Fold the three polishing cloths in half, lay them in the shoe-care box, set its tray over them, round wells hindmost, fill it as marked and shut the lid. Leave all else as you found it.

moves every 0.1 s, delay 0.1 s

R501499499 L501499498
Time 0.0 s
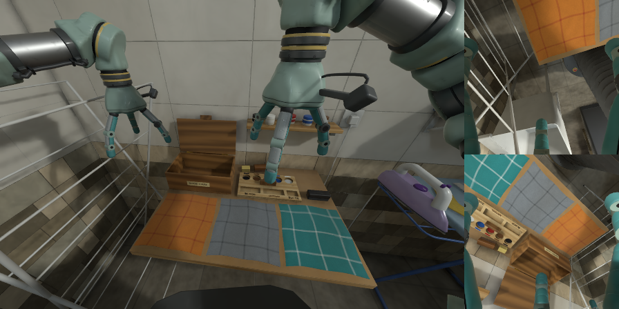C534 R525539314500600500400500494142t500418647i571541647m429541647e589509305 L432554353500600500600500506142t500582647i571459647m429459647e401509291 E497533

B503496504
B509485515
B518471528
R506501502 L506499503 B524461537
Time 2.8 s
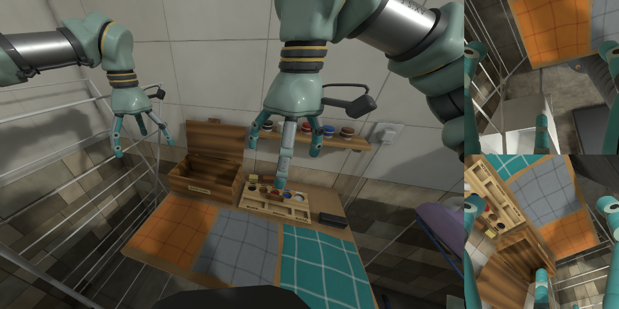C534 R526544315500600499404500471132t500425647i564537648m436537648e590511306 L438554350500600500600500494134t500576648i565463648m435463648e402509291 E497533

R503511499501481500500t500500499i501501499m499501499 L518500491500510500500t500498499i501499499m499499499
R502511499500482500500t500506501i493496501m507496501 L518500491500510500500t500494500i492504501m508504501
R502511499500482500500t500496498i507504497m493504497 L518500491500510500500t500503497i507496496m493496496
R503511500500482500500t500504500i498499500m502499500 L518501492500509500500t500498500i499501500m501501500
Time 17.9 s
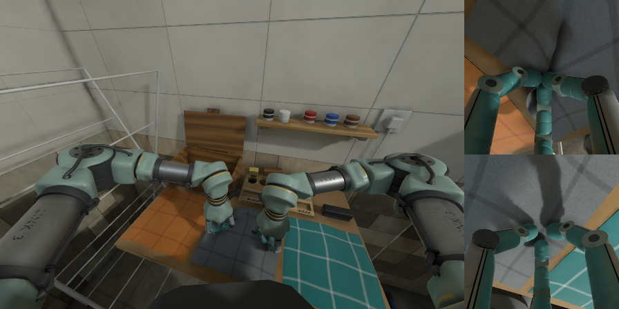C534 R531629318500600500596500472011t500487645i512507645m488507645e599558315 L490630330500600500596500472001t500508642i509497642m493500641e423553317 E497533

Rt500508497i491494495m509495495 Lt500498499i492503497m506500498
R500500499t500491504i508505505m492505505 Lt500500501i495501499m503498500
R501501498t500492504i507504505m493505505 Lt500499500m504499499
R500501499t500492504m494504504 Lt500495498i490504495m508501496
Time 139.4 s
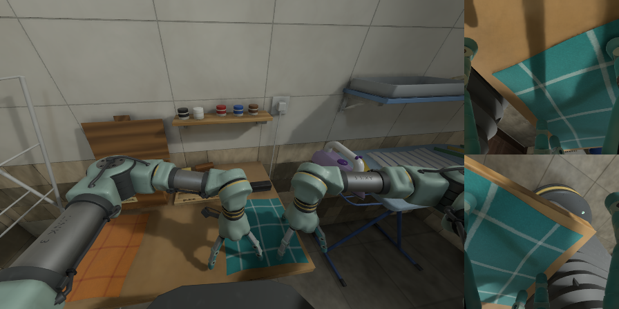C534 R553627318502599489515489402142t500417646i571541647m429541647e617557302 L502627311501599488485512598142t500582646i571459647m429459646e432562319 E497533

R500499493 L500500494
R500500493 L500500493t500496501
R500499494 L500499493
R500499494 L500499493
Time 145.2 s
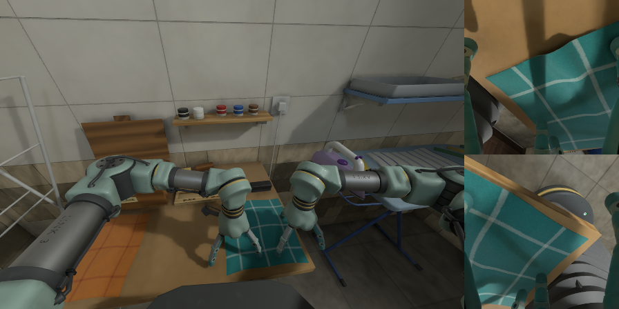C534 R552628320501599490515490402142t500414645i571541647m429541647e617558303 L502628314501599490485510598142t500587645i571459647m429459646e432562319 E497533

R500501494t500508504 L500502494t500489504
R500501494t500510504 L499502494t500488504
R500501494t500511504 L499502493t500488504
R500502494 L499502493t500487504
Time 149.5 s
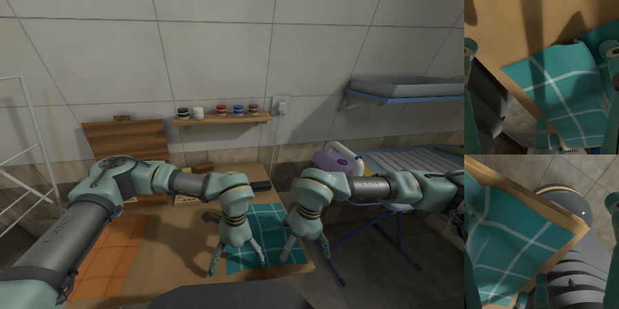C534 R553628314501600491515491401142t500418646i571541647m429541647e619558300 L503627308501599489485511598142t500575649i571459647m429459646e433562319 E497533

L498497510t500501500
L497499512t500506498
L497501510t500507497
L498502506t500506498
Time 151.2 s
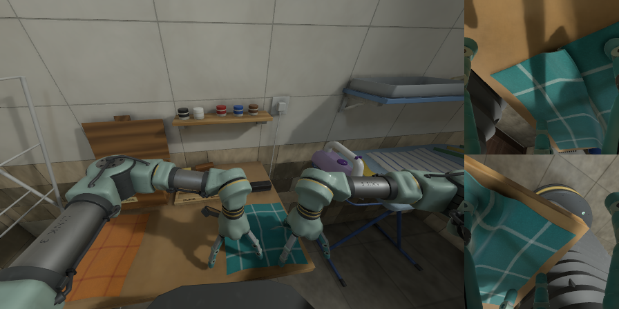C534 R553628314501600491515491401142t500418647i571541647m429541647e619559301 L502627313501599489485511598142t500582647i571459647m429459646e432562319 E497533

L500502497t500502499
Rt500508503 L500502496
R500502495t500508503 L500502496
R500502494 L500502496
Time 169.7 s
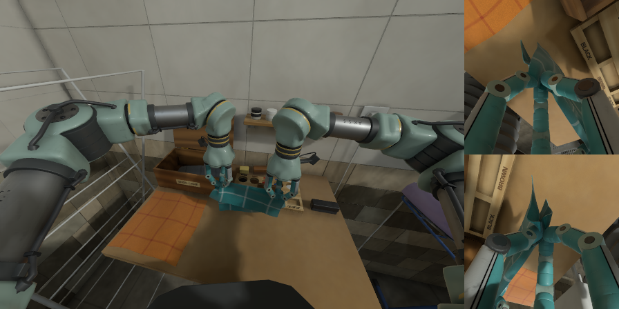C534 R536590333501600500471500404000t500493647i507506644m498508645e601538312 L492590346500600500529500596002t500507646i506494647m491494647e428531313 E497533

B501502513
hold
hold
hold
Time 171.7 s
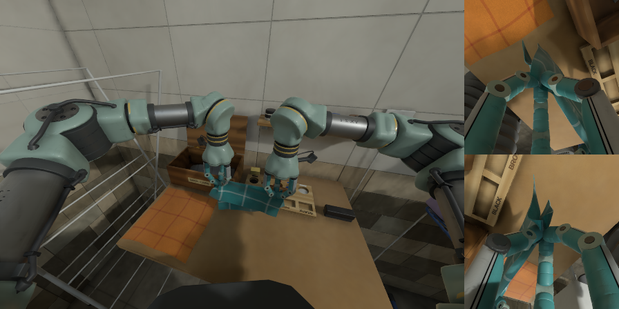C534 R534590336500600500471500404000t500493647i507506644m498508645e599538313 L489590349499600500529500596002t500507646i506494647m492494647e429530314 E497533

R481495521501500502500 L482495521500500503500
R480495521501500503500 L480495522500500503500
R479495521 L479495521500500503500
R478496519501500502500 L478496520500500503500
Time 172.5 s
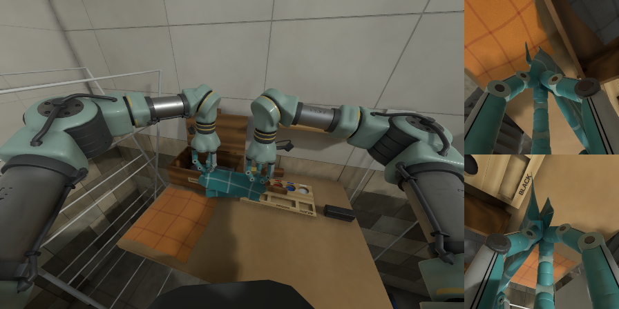C534 R520588350494600501471499404000t500493647i507506644m498508645e585537319 L476588363491600499528503596002t500507646i506494647m492494647e431528313 E497533

R472499513501500503500 L472498513501500504500
R470499512501500503500 L470499512501500505500
R469499512502500503500 L468499511502501505500i476522474m533519471
R468499511502500503500 L467499511502500505500
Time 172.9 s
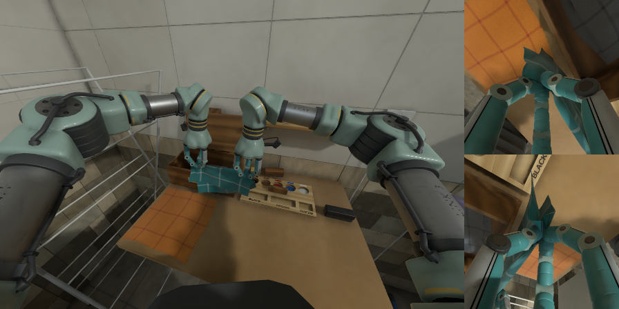C534 R510588355491600501472499404000t500493647i507506644m498508645e576538322 L466588368486599500528504596000t500507646i498492644m491495647e429527313 E497533

R467499510502500503500 L467498511501500505500i477522475
R468498510502500503500 L468499511501500505500
R470498511502500503500 L470499510501500505500
R473498510502501503500 L473499510502500505500
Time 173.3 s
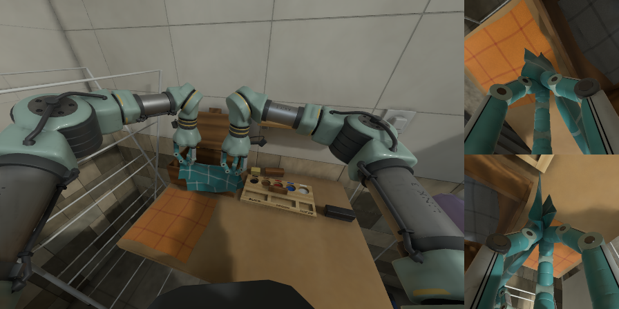C534 R500588359488599503472499404000t500493647i507506644m498508645e568539323 L456588372481598501528504596001t500507646i499492644m491496648e427527312 E497533

R476499510502500503500 L477499510502500505500
R481500510503500503500 L481499510503500504500
R486501511503500502500 L486500511504501503500
R491504516505501500500 L490503516506501502500
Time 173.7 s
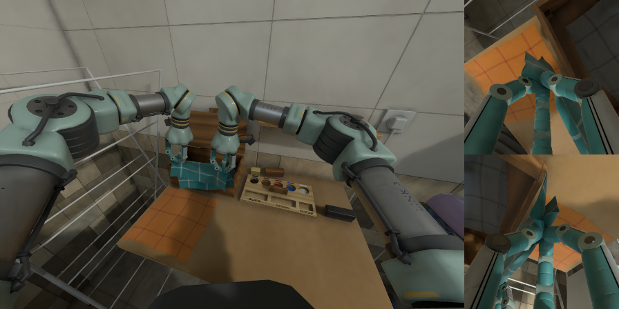C534 R491588363485599505471501404000t500493647i507506644m498508645e559540324 L446588377476597504528503596001t500507646i499492644m491496648e426527312 E497533

R494507520506501499500 L494506522508501501500
R498511525507501498500 L499509527509501500500
R501514527507500498500 L502511530510501500500
R504515526508500497500 L505512529510501499500
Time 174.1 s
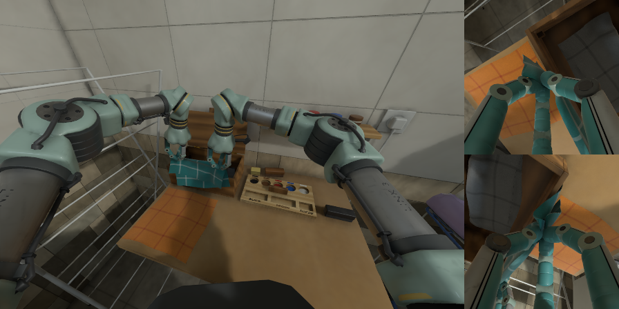C534 R489591371486598512470507405000t500493647i507506644m498508645e555542325 L444591385475596513529495595001t500507646i499492644m490496648e429532314 E497533

R506515524509501496500 L507511526511502498500
R507515522510501495500 L508510524512502498500
R507515521511501495500 L508510524513502498500
R507516520512501494500 L508510524514502498500
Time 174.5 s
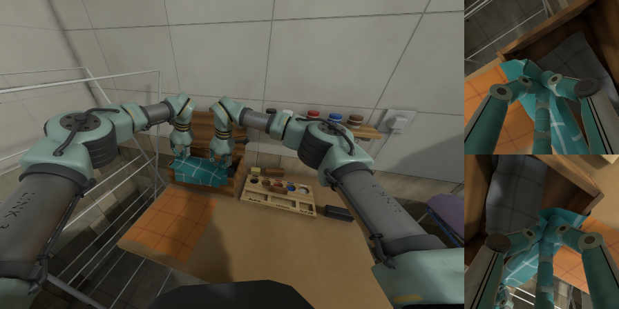C534 R490597380491597522470518406000t500493647i507506644m498508645e552545325 L447595395477594525531482593001t500507646i499492644m490496648e431537316 E497533

R507516520512501494500 L508511524514502497500
R507517520511501494500 L509511523514502496500
R507516520510501494500 L508512523513502495500
R507516520510502493500 L508513522513503494500
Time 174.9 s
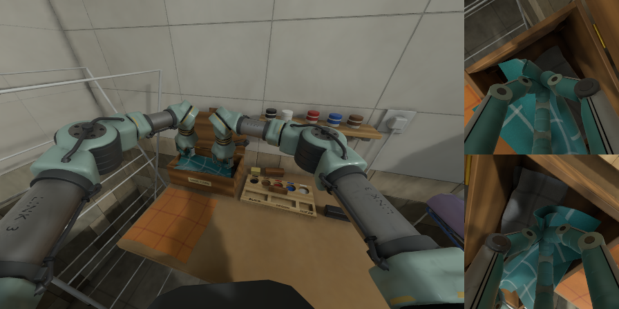C534 R493603388498594535471533410000t500493647i507506644m498508645e550548326 L450599405481589541532467589001t500507646i499492644m490496648e430543317 E497533

R507515519510502493500 L507514522513503493500
R506515517509501493500 L507513520513503493500
R505513515508501494500 L506512517511502494500
R504510511506501495500 L506509513509502496500
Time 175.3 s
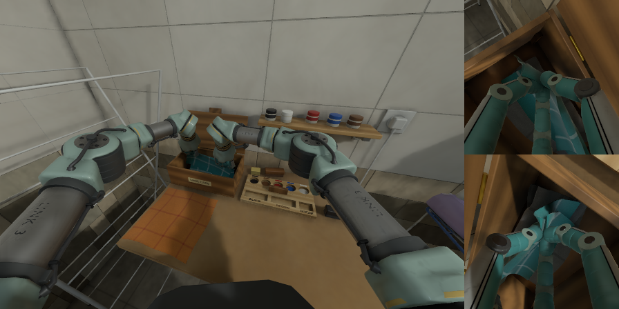C534 R495609396506589545473545415000t500493647i507506644m498508645e546551325 L452604413490584554532452582001t500507646i499492644m490496648e428549317 E497533

R504506508505501497500 L504506509507501497500
R503503504 L503503504
R502501501501500499500
hold
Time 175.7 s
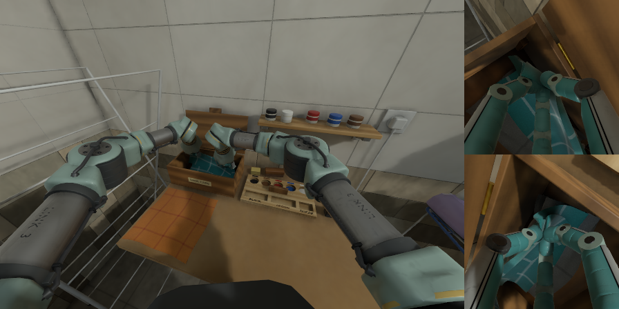C534 R496612399510587549474550417000t500493647i507506644m498508645e545553325 L454607417493580560531445577001t500507646i499492644m490496648e428552317 E497533

hold
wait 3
R502498498 L501498497
R503498498
L501498497
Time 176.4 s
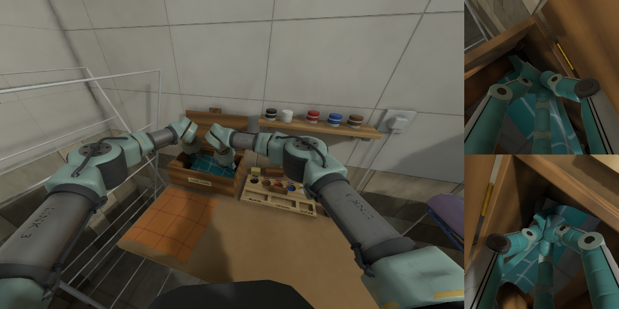C534 R496612399510587549474550417000t500493647i507506644m498508645e545553325 L454607417493580560531445577001t500507646i499492644m490496648e428552317 E497533

hold
R501499498
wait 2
R501496498 L500495497
R501492497500500501500 L500490496499500501500
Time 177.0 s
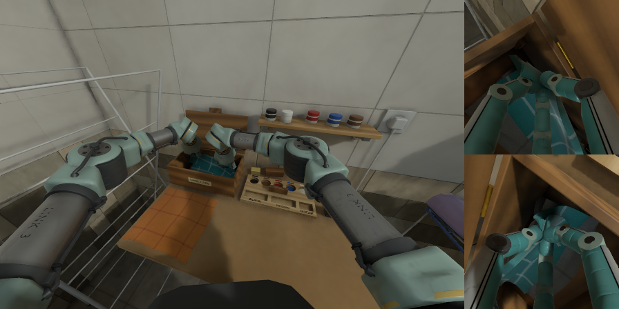C534 R497612399510587549474550417000t500493647i507506644m498508645e545553325 L454607417493580560531445577001t500507646i499492644m490496648e428552317 E497533

R500487496499500502500 L500484495499499502500
R500483494498500502500 L500480493498499503500
R499481492497499502500 L499477491498499504500
R498480490497499503500 L498476488497499504500
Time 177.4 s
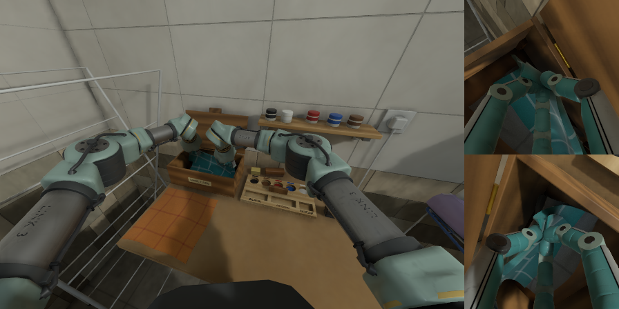C534 R496609398509587548473548417000t500493647i507506644m498508645e546551325 L454603416491580559531446578001t500507646i499492644m490496648e428549317 E497533

R498482488497499503500 L497476486497498504500
R498483487496500504500 L497479485496498505500
R497485485494500505500 L497481483493498505500
R496487483493499506500 L496483481490498505500
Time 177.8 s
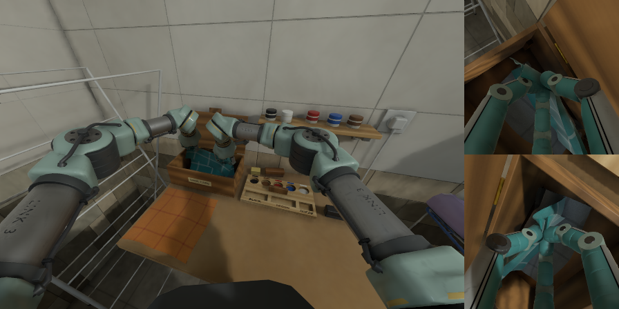C534 R495603395505589544473544415000t500493647i507506644m498508645e548547325 L453595412486582556533451581001t500507646i499492644m490496648e428543316 E497533

R496489480492498507500 L495485478488497506500
R496490479492498507500 L494487475487497506500
R496492478491499507500 L494491474487497505500
R495494478490499506500 L493494474487497504500
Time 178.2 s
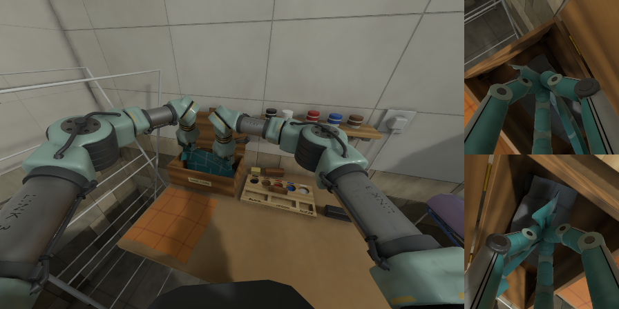C534 R493599388497594535471533410000t500493647i507506644m498508645e552545325 L450590404478588543533466588001t500507646i499492644m490496648e431535315 E497533

R495497479490499505500 L493497474486498502500
R495499480489499505500 L493498475486498501500
R495501482490499504500 L493500476487498500500
R496501484491499503500 L494500479488499500500
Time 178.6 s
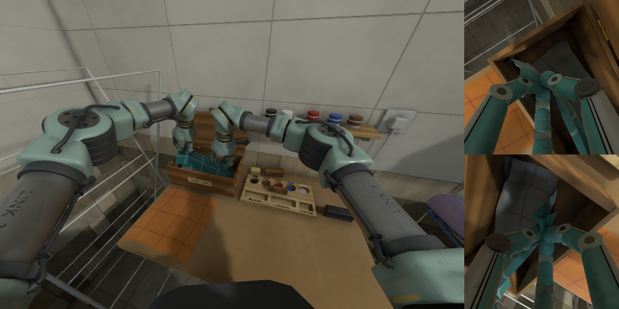C534 R491598381490597523470519407000t500493647i507506644m498508645e554545325 L448590395475593527531481593001t500507646i498492644m490496648e432533315 E497533

R497501487493499502500 L495500483490499500500
R498501489494500502500 L497500487493499500500
L499500491
hold
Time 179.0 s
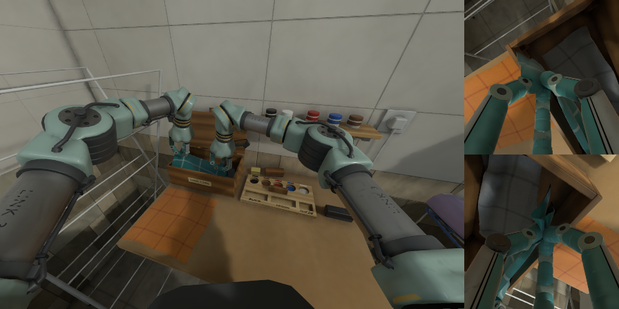C534 R490599376487598515470510405000t500493647i507506643m498508645e554546325 L446590390475595517530491595001t500507646i498492644m490496648e432532315 E497533

L500499497499500500500
hold
L500499498
hold
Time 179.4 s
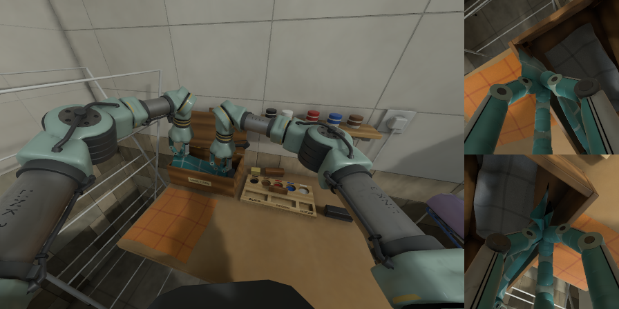C534 R489599376487598514470510405000t500493647i507506643m498508645e554546325 L446590389475596515530493595001t500507646i498492644m490496648e432532315 E497533

hold
hold
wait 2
R501501500501500500500 L500501499
R501503501502500499500 L501503500501500499500
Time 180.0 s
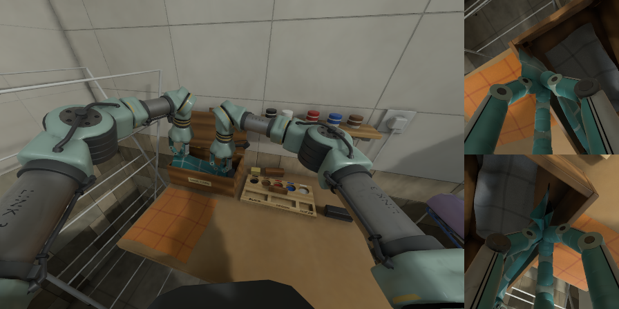C534 R489599376487598514470510405000t500493647i507506643m498508645e554546325 L446591390475596515530493595001t500507646i498492644m490496648e432532315 E497533

R502506503503500499500 L502506502502500499500
R502508505504500498500 L502508504503500498500
R503510506505500498500 L502510507504500498500
R503510508506500497500 L503512509504501498500
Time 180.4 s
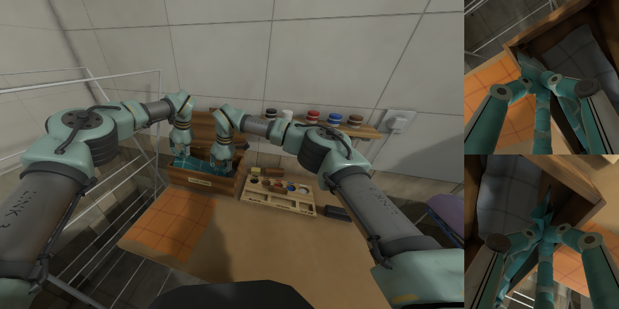C534 R490602378489598518470514406000t500493647i507506643m498508645e553547326 L447594392477596518530489595001t500507646i498492644m490496648e432535315 E497533

R503509508506500497500 L503512511505501498500
R503508509507500497500 L505511513506501497500
R504507509507501497500 L505511513507501497500
R504507509507501496500 L504511512507501497500
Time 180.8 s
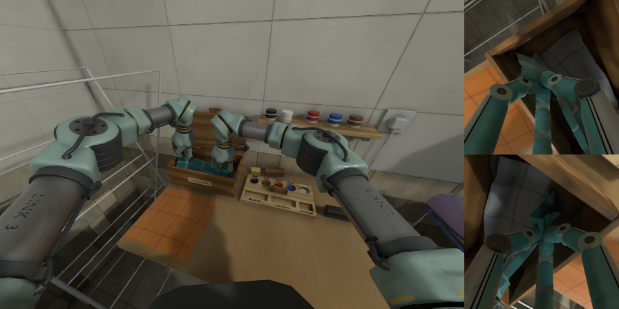C534 R491606382493596526471523407000t500493647i507506644m498508645e553549326 L448598397480595524530482594001t500507646i498492644m490496648e432539316 E497533

R503506508506501496500 L502512509507501497500
R503507508506501496500 L501513505505501497500
R503507507505501497500 L500513499
R503508506505500497500 L498514493499500498500
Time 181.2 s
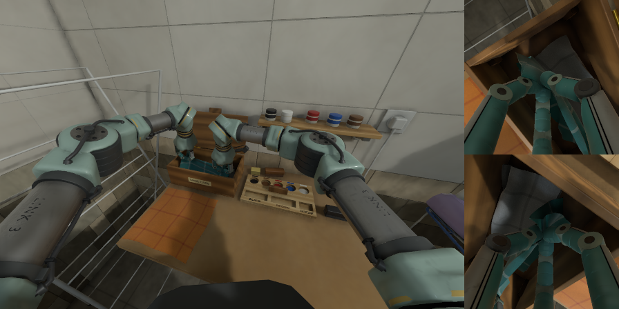C534 R492609386498594533471531409000t500493647i507506644m498508645e552550326 L449603400484594530531476592001t500507646i498492644m490496648e430542317 E497533

R503508506504500497500 L497515490497500498500
R502508506504500496500 L498516490496500497500
R502508507505501496500 L499515494499500498500
R502508507505501496500 L500514499502500498500
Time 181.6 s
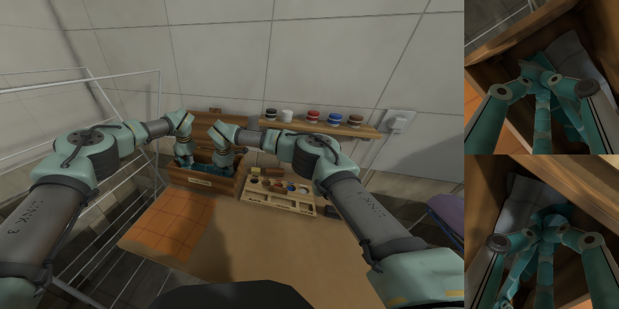C534 R493612389502593537472536411000t500493647i507506644m498508645e550552326 L448609397486595527530478593001t500507646i498492644m490496648e427545317 E497533

R504509508506501496500 L502513505505501499500
R504509508506501496500 L503512509506501499500
R504509508506501496500 L504511512507501499500
R503509508506501496500 L505512512507501498500
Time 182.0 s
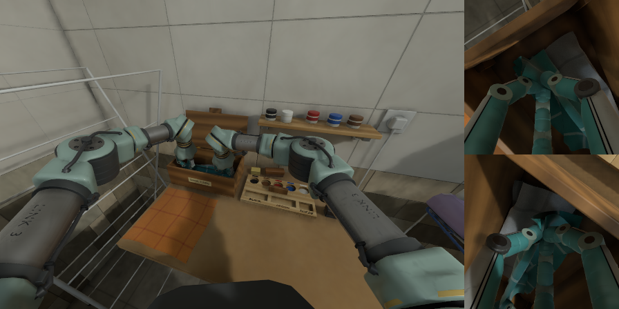C534 R494616392507590543473543414000t500493647i507506644m498508645e548554326 L448614401488594533531472591001t500507646i498492644m490496648e426549317 E497533

R503508509505501496500 L505511511508501498500
R503508509505500496500 L504512510509501497500
R504508509505500496500 L504512510509501497500
R504509508505500496500 L503512510509501497500
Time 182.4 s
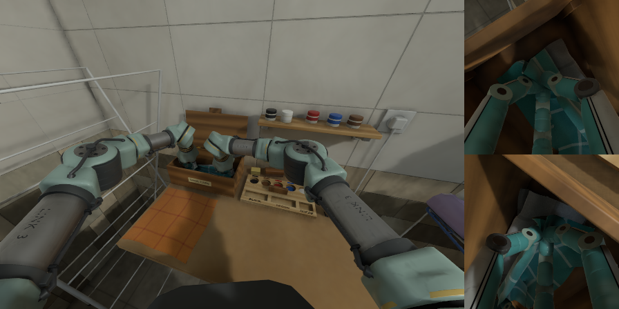C534 R495619396511587548475550417000t500493647i507506644m498508645e545556326 L450618405491590542531462587001t500507646i498492644m490496648e425554317 E497533

R503508508505501497500 L504511509508501497500
R503507507505501497500 L504509508507501497500
R503504506504501497500 L503506506505501497500
R502503503 L502504504504500498500
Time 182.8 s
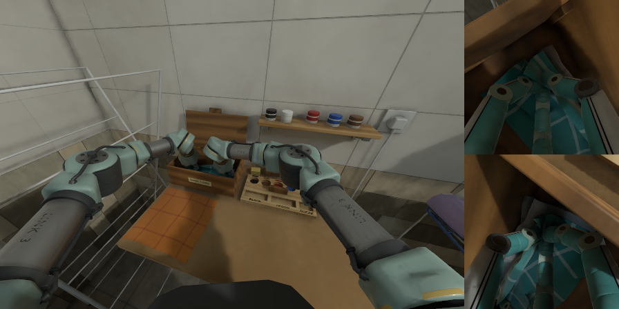C534 R496622399515584552476554420000t500493647i507506644m498508645e543558325 L451622409494587549530455584001t500507646i498492644m490496648e424557317 E497533

R502501501
R502500499501500500500
R502499499
hold
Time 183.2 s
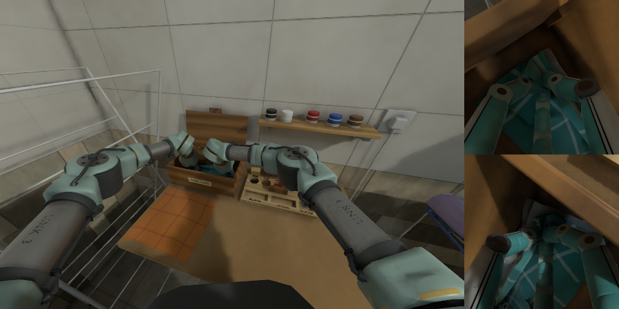C534 R496623400516583554476556421000t500493647i507506644m498508645e542559325 L451623410496586551529452583001t500507646i498492644m490496648e424559317 E497533

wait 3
Ri476484480m526480475 Lt500475483i477520476
R501498497t500518487i483489487m518485483 Lt500483489i485516484m526513480
Rt500500496i498497498m500496496 Lt500500497i503505496m507502493
R501497497t500488500i509504503m487504501 L501498497t500512500i517497502m493494499
Rt500487500i511506503m484505502 Lt500514501i520496503m491492499
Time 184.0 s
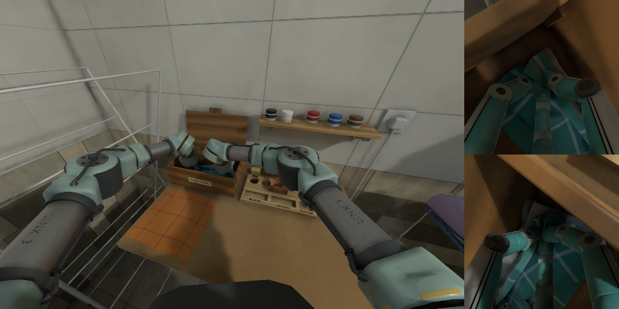C534 R496623400516583554476556421002t500490646i508505643m496507644e542559325 L451623410496586551529452583002t500509645i500493643m490497646e423559317 E497533

R500497497t500487501i512507504m484505503 L500497497500501501500t500513502i518494504m490492501
Rt500495500i506503501m492501501 L500497497t500505501i508498502m495496501
R501498497i501501500m498499500 Lm499499501
R501498497t500502500 L501498497t500499500i499501500
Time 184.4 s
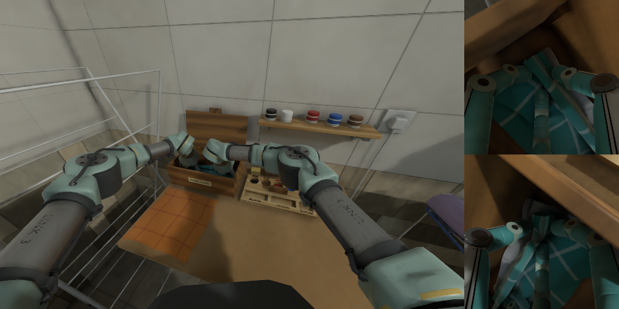C534 R496622399516583554476556421028t500477647i519511647m481511647e542559325 L451622409495586551530452583028t500522647i519489647m481489646e423559316 E497533

R501497497t500501500 L501497497i499500500
R500490495499500500500 L500491496499500501500
R499483494498500501500t500499500i501500500m499501500e500495500 L500483494497500501500t500501500i501500500m499500500
R499475493497500503500e502492501 L499475493495499502500i501500500
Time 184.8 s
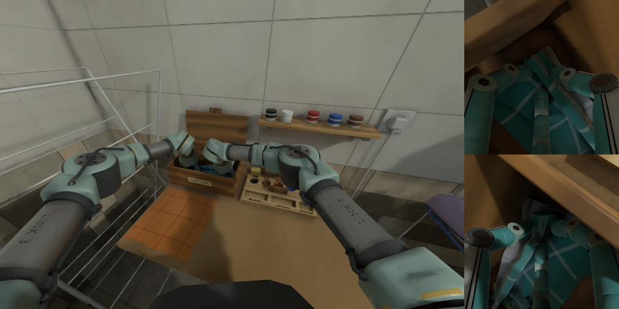C534 R496621398516583553476556420027t500479647i518511646m481511646e543557325 L451621409495586551531453583027t500522647i518489647m482489647e423557316 E497533

R499471493496499504500t500497500i502501500m498501500 L500470492494499503500t500502500i502499500m498499500
R499470491495499506500t500498500 L499470491494499504500
R499472489494498507500t500497500i503502500m497502500 L499471489494499504500t500503500i503498500m497498500
R498473487493498508500 L497472487493498504500
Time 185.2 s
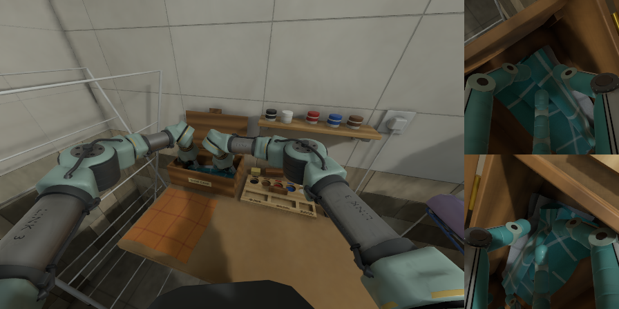C534 R495612396511586549474550417031t500476647i520512646m480512646e547553326 L450613407491589545531460586031t500524647i520488647m480489647e425550317 E497533

R497473486493498508500t500496500i504502500m497502500 L497472486493498505500t500503500i503498500m497498500
R497473485493499507500 L497472486493498505500t500503500i503499500m497498500
R497473485494499506500t500496500i504502500m497502500 L498473486494499504500t500503500i503499500m497498500
R497474484494499505500m497502500 L498473487494499503500t500503500i503498500m497498500
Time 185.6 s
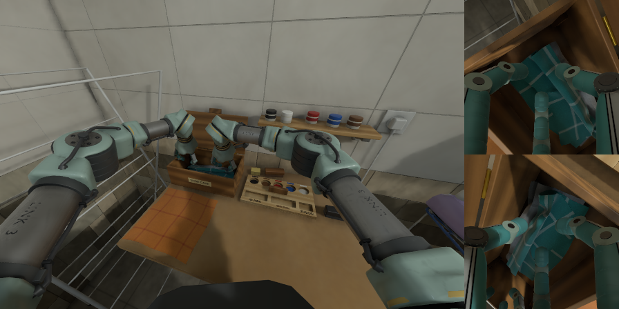C534 R494603391502591542472541413039t500472647i524514646m477514646e551548325 L449604402486592537531469590039t500527647i524487647m477486647e427543316 E497533

R497474484494499505500t500496500i503502500m496502500 L497474487495499503500t500503500i503498500m497499500
R496476485494499504500 L498476489495499503500t500503500i503498500m497498500
R497479487494499504500t500497500i502501500m497501500 L498479490496499503500t500503500
R498483489495500503500i502501500 L499483492496499503500i502499500m498499500
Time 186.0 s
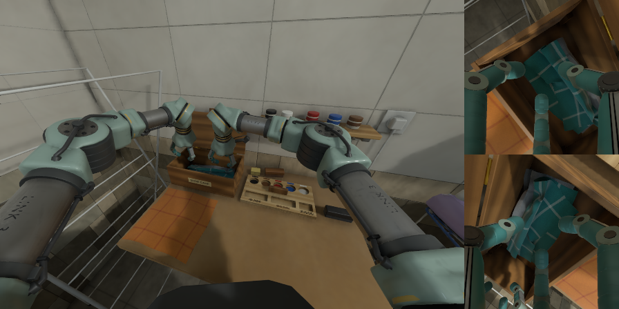C534 R492596387497593536471534411046t500468647i527516646m473516646e552544325 L448596399483593532531475591045t500531647i527485647m474485647e428538316 E497533

R499488491497500502500m499501500 L499488493
R500492494
R500496496499500501500
L500498498
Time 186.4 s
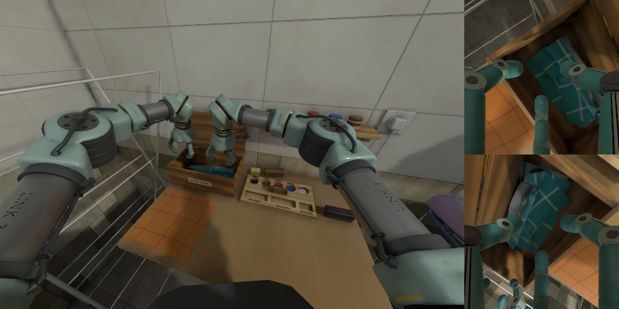C534 R491592384494594532470529409050t500467647i529516646m471516646e553541325 L448592397480594528531479593049t500533647i528484647m472484647e430535315 E497533

L500498498
hold
Rt500499500i501501500m499501500 Lt500495500i495503500m505503500
R503498496 L503499498t500494500
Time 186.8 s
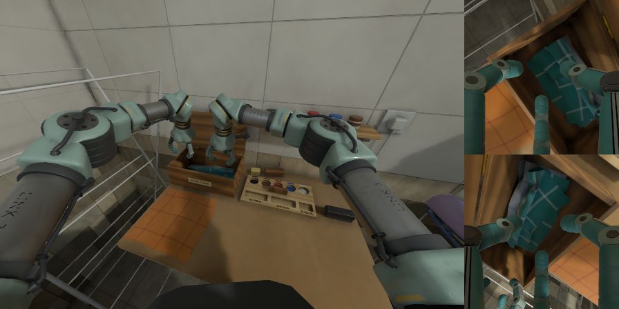C534 R491592384494595532470528409051t500467647i529517646m471517647e553541325 L447592397480594528531479593048t500532647i528484647m473484647e430535315 E497533

R505497493499500499500t500496500i503502500m497502500 L505499499t500494500i495503500m505503500
R509496488498500499500t500497500 L509500499500500499500t500494500i495503500m505503500
R511496483497500499500t500496500i503502500m497502500 L513501499t500494500i495503500m505503500
R514496478496500500500t500496500i504502500m496502500 L516503500501501499500t500494500i495503500m505503500
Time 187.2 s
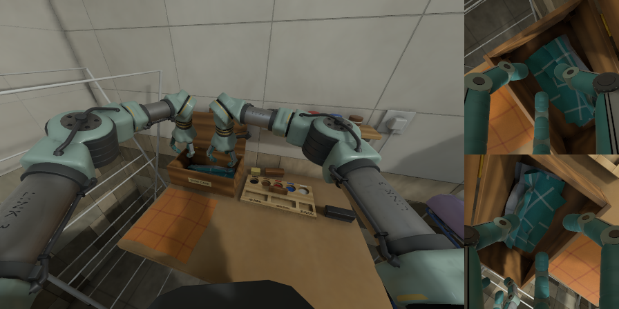C534 R493591381494595530470527409057t500463647i531518647m469518647e555540325 L449592397481594528531479593034t500524647i522487647m478487647e431535315 E497533

R516496475496500499500 L517505500501501499500t500494500i495503500m506503500
R516496473495500499500t500494500i506503500m494503500 L517507501501500498500t500494500i495503500m506503500
R515497473495500499500t500497500i503502500m496502500 L517508500501500498500t500494499i495503499m506503499
R513497473495500499500t500493500i507504500m493504500 L517509500t500494499i494503499m506503499
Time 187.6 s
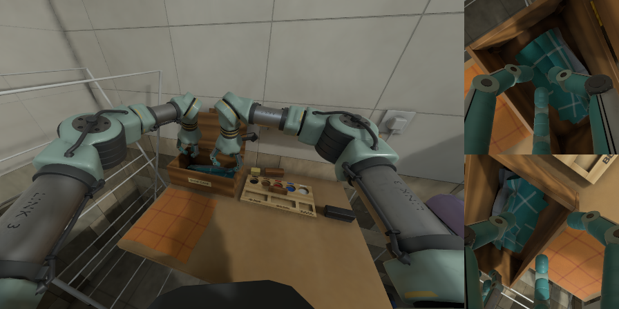C534 R498590373495597526471523407068t500458647i536521647m464521647e562539324 L455594398482594529531477592020t500517647i516491647m485491647e434536316 E497533

R512498472495500499500t500497500i503502500m497502500 L516510500501500499500t500495500i495503500m505503500
R511498471495500499500t500491500i508505500m492505500 L515512501501500499500t500496500i496502500m504503500
R511499471494500499500t500496500i503502500m497502500 L515513501501500498500t500496500i496503500m504503500
R510499470494500498500t500489500i509505500m491505500 L515517501t500495500i495503500m505503500
